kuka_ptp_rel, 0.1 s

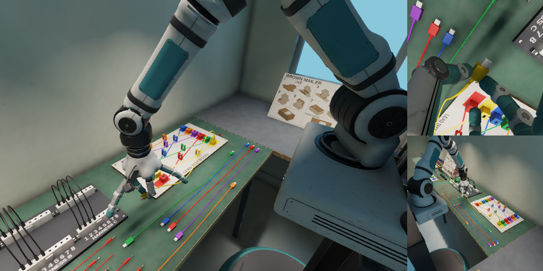R joints -27 40 106 -1 36 54, 509 230 878, -4 -4 -100, 90 -43 -2, 42, tips 0 -18 146, 112 -36 129, 9 9 147, -34 46 147, -111 -36 129. Torso joints 735. Base. Camera 162 532 1367, 41 -74 -54, -85 -52 7

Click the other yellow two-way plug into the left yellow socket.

PTP_REL {A1 0.62, A2 -3.73, A3 2.36, A4 0.11, A5 1.01, A6 -0.72}
GRIP(27.1)
